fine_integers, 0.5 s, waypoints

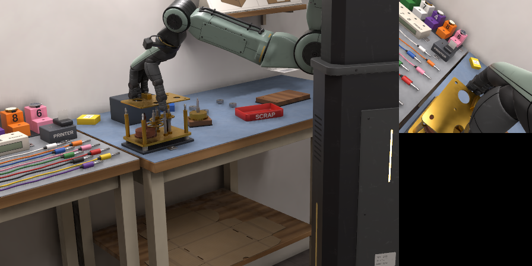R 334 442 126, 0 0 -100, 83 56 0, 101, tips 20 -4 150, 27 120 151, 5 113 150, -17 114 146. Base. Camera -1268 537 510, 95 -14 -29, -15 -99 -4
33374,44167,12563,-14732,-27702,-17,10120,2015,-372,14964,2689,11989,15075,495,11326,15026,-1667,11374,14584,0,0,0

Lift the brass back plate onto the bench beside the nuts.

34278,43588,13128,-14749,-27721,23,8668,1816,2027,15164,2632,10680,15351,507,10587,15003,-1628,10935,14550,-4,0,4
